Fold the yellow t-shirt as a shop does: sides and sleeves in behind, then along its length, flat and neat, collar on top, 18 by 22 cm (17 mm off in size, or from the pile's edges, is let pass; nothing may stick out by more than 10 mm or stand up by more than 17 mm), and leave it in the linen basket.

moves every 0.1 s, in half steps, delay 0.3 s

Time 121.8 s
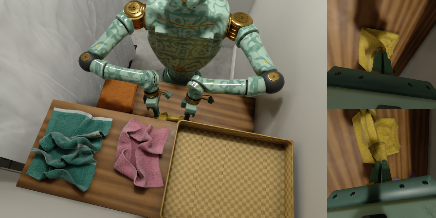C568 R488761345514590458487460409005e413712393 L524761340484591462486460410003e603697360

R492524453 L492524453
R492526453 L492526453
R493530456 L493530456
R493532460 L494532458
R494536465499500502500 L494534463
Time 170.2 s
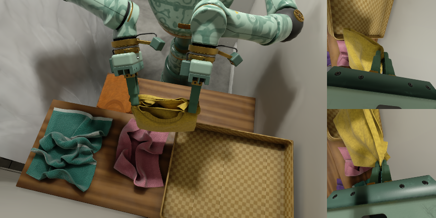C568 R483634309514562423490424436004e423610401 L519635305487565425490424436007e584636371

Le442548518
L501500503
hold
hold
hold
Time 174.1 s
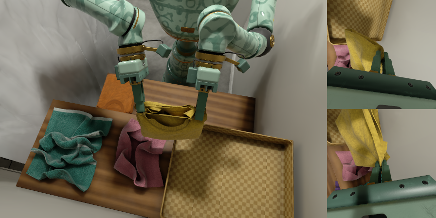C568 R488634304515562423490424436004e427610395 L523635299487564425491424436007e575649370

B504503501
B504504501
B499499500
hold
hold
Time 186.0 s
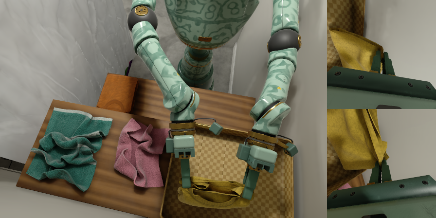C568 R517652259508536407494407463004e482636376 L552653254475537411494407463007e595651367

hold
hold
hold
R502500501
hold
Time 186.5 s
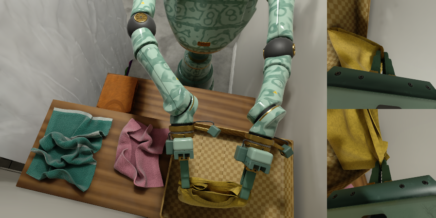C568 R516655259508536407494407463004e482639376 L552656254474537411494407463007e594655367

hold
hold
hold
R499500502 L501500503
R500504504501498498500 L502504505500502500500
R502510510 L502510510503502499500
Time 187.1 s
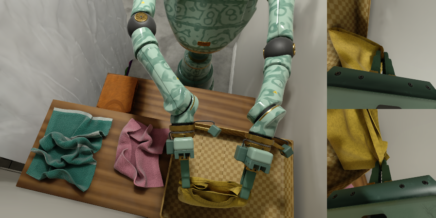C568 R517655259508536407494407463004e482639376 L552656254474537411494407463007e594656367

R503514514503498497500 L500514515
R502518520507500499500 L500516520504500500500
R500522524509502500500 L503520523509500500500
R504522526512502498500 L505520524512500498500
R504524526513502499500 L504524526514500497500
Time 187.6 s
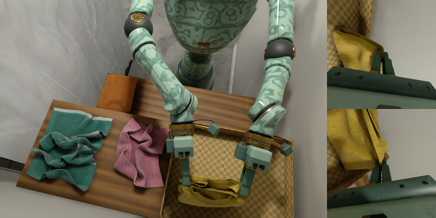C568 R517658262510539408493409460004e478640376 L552659257474540412493408461007e597660367

R503524528516502498500 L503524528517500496500
R503526528518502499500 L503528528517500496500
R503526528519502497500 L503528528519500497500
R503528528519502497500 L503528528519500497500
R503528528520502498500 L503528528519500497500
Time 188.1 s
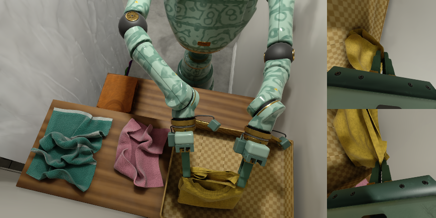C568 R518665268509550414491414449004e474639377 L554666263475551418491414449007e598664368

R502528525520500498500 L504528526519500497500
R503526523519500497500 L503524523519500497500
R502524520516500498500 L502522520517500496500
R503522519516502498500 L503520519517500496500
R504518517514502497500 L504518517514500497500
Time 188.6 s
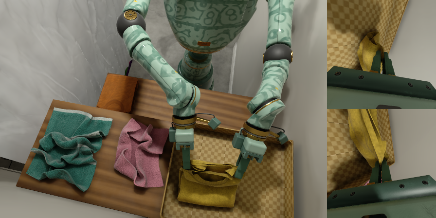C568 R519672275509564424489424436004e473638377 L555673270476565427489424436007e598666369

R503514514512500498500 L503514512510500498500
L501508507507500499500
hold
hold
hold
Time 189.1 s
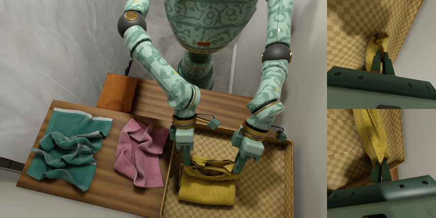C568 R520676278510571431488432428004e474639377 L555677273478572435487431428007e597666369

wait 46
R501502507504500500500 L501500507503498499500
R501504513507500499500 L503502514504498500500
R503504519507500499500 L503506519507500499500
R502506520509500500500 L504508521508500497500
R503510523512500498500 L503510523510500498500
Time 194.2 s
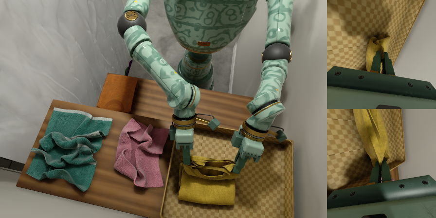C568 R520677279510572432488433427004e474638377 L555677274479573436488433427007e597666369

R502512525512500498500 L505512524512500498500
R502514525512500498500 L505514524512500498500
R504516526514500497500 L504516526514500497500
R504518526514502497500 L502518525514500497500
R502520525513502499500 L503520523514500497500
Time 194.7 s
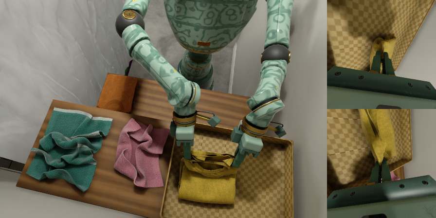C568 R520679284511577438487439422004e472638377 L556680279480579442487439422007e597669369

R501522522513500499500 L501520522514500497500
R503520519513500499500 L502520520513500499500
R504518517513500499500 L502520516512500498500
R504518515512500498500 L503518514510500498500
R502514512509502500500 L502514512510500498500
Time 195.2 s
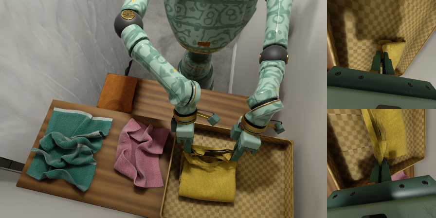C568 R521684290512584447486449415004e472639377 L557685285481585451485449415007e596670370

R500512511507502499500 L500512509509500500500
R499506506504500500500 L502506505
hold
L501498503
hold
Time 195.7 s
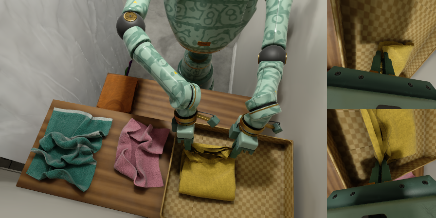C568 R522689293512588454485456411004e473640377 L557690287482589459485456411007e595670370

hold
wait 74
R500494500 L501494498498500499500
R500486496498500499500 L500486496
R499478493496500500500 L499480493496500500500
R498474490493500501500 L498476490493500501500
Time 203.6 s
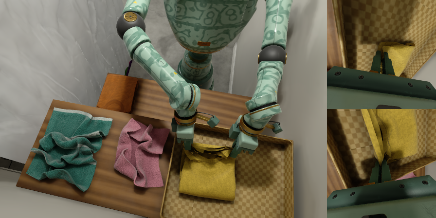C568 R522689293512588455486456411004e473639377 L557690288482589459485456411007e595670370

R497470486491500500500 L499470487491500500500
R498468484489498500500 L498464484488500502500
R498462480487498501500 L495462481488500503500
R496460479485500500500 L497462477486500503500
R496456474482500501500 L496456474482500501500
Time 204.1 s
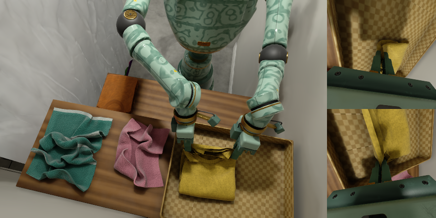C568 R521683290512586450486451414004e473637377 L557684285482587454485451414007e595667369

R495456472480498502500 L497454472480500502500
R496454468478498501500 L496454470479500504500
R495454465475498502500 L495456465476500505500
R495454465473498501500 L494456465473500506500
R496456463472498503500 L494456463472500505500
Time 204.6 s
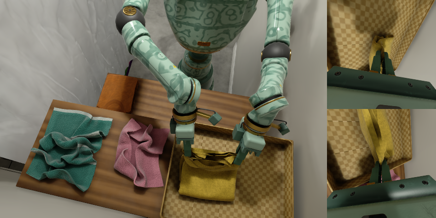C568 R520672283512577438487439422004e473634378 L556673278480578441486438422007e596662368

R494458463472498503500 L494456463472502505500
R495458461471498502500 L495458461471502507500
R496462459468498504500 L495462461469502506500
R496466459468498504500 L493466460469502506500
R496470459468498504500 L493468460469502506500
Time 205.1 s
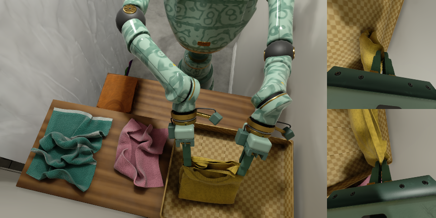C568 R519661273511561422490422438004e474634378 L554662268476562425489422439007e597660367

R493472460468498504500 L493472460468502508500
R494480463468498504500 L494480463469502506500
R495486465470498504500 L495488465472502505500
R496494468474500504500 L496494470474502504500
R497496472477500503500 L496498474477500503500
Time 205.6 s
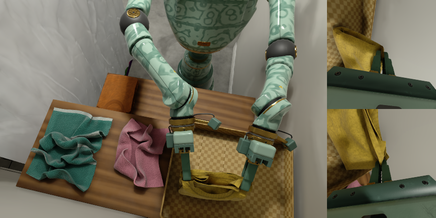C568 R517653262511538408494408461004e477638377 L552654257472538412494408462006e597658367

R499498478481500503500 L496498479481500503500
R500498485486500503500 L496498485486500503500
R499498493 L497496492
L501498498497500501500
hold
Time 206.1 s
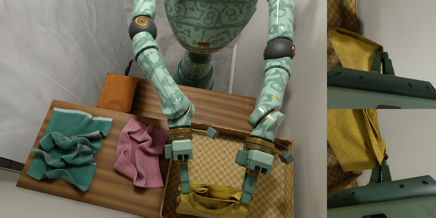C568 R516652254510519402497402480004e484644376 L552653249470520407496402481006e594656367

hold
hold
hold
hold
hold
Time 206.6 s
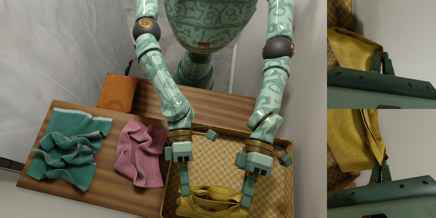C568 R516652254510517402497402482004e485644376 L551653249470517406497402483006e594656367

hold
hold
hold
L499498502
hold
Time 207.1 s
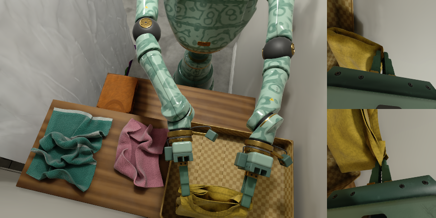C568 R516652254510518402497402482004e485644376 L551653249470518406497402483006e594656367

hold
R499504502 L499504502
R499512502 L501510503
R501516503 L500518504
R501518503500500500500 L500518504502500501500
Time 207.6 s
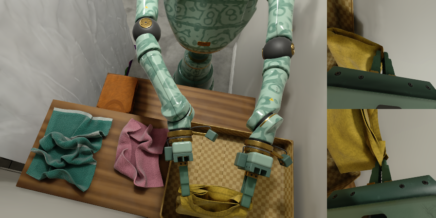C568 R516652254510518402497402482004e485644376 L551653249470518406497402483006e593656367

R500518509504500500500 L501518507504500500500
R502516516510500498500 L503514514510500498500
R501512522514500497500 L503514523514500497500
R502512529519502497500 L504510530519500497500
R505512533523502497500 L507512534521498496500
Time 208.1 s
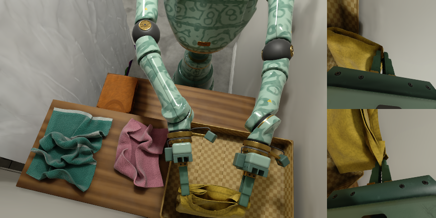C568 R516657255510520402496402480004e482646376 L552658250470520407497402480006e595660368

R505512535525502498500 L507512534524498495500
R505514535525500498500 L504516532524498495500
R503516534523502497500 L504514532524498495500
R504516530523502497500 L502516531524498495500
R502518529525502498500 L504518530524498495500
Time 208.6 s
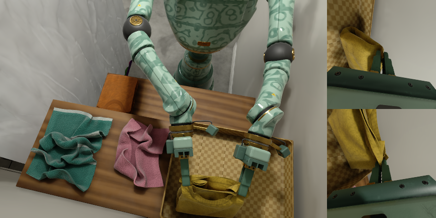C568 R517661262510537408494408462004e476641377 L553662257472538412493407463006e598664368

R503520528525502498500 L505520528523500497500
R503520528523502497500 L503520528521500496500
R504520526519502497500 L502518525519500495500
R503518523519502497500 L503516523519498495500
R502516520516502498500 L504516521517498496500
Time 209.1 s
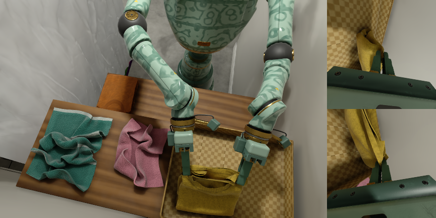C568 R518666270510555417491418444004e474638377 L554667265475556421491417445006e598664368

R503514519513500499500 L503516519514498497500
R502514516512500498500 L502516516512500498500
R501512513510500498500 L503510514510500498500
R500506509507500499500 L502508510
R500502504 L500502504503500499500
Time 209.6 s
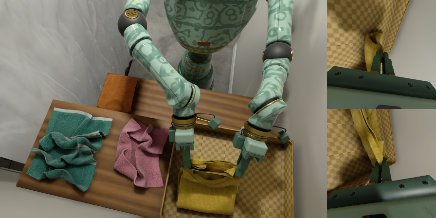C568 R519670275510566426489426433004e474637377 L555671270477568430489427433006e596663368

hold
hold
R499498502
hold
hold
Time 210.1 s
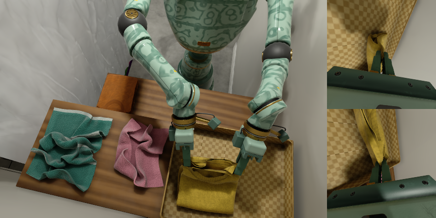C568 R519672276511569428489429430004e475637377 L555673271478570432488429430006e596663368

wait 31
R501502507504502500500 L501502507504500500500
R501506513507502499500 L502506512507500499500
R503510519510500498500 L502510516509500500500
R502512520512500498500 L502512520512500498500
R503516523515500500500 L503514523514500497500
R503518523515500500500 L503518523514500497500
R503520523516502498500 L505522524516500498500
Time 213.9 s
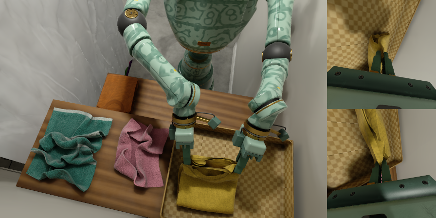C568 R520674279511572432488433427004e474637377 L555675274478574436488433427006e596664368

R503524523518502499500 L505524524517500496500
R503526523518502499500 L503526523517500496500
R502528520518502499500 L502528520517500496500
R502528520516502498500 L503528519517500496500
R503528519516500498500 L504528517517498496500
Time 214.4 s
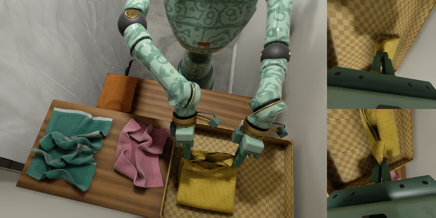C568 R521679284511581443487444418004e475637377 L556680279480582446486444419006e595665369

R502528516515500500500 L502528516514498497500
R501528513515500500500 L500526515514500497500
R502524512515502500500 L503524512515500496500
R502520510513502499500 L502520510513500495500
R500518509512500498500 L500518509512500497500
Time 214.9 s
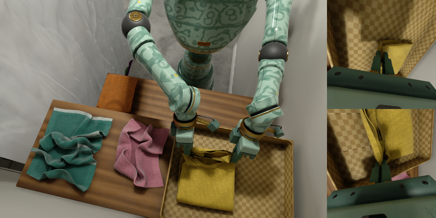C568 R521687289512588454486456411004e479640376 L556688283483589458485456412006e593664369

R500516509509500500500 L500516509510500498500
R499508506506500501500
hold
hold
hold
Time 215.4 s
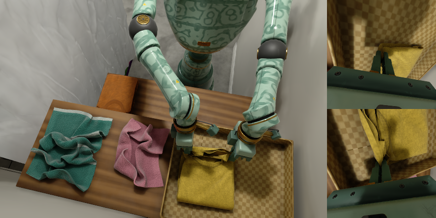C568 R521692291512592464485465407004e483641376 L557693285486594468484466408006e590660368

hold
hold
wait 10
R501500503501500498510 L501500503500498500506
R500500504500500500508
R500502509500500500506 L502502505500500500508
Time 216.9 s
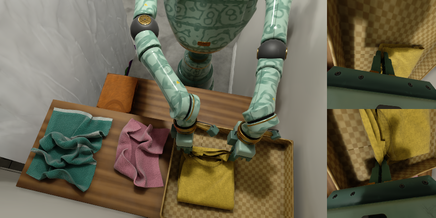C568 R521692291512593464485466407004e484641376 L557693285486594468484465408006e591660368

R500502509 L500502509
R500502509500500500508 L502502512500500500508
R502502510 L502502512
R502502510 L500502509
R501500507
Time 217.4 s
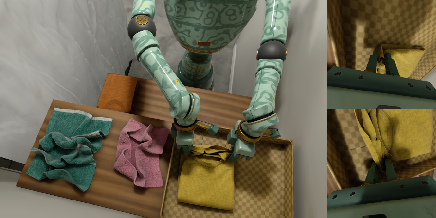C568 R522692292512593464485466407028e481641376 L557693287486594467484465408028e591663369

hold
hold
R499500502
L501498503
hold
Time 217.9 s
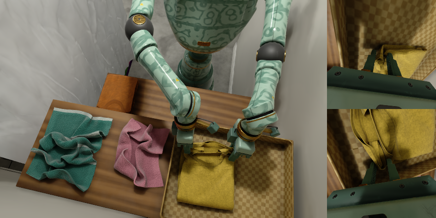C568 R522693293512593464485466407028e479641376 L557694288486594468484466407028e592665369

hold
hold
hold
hold
R502500501
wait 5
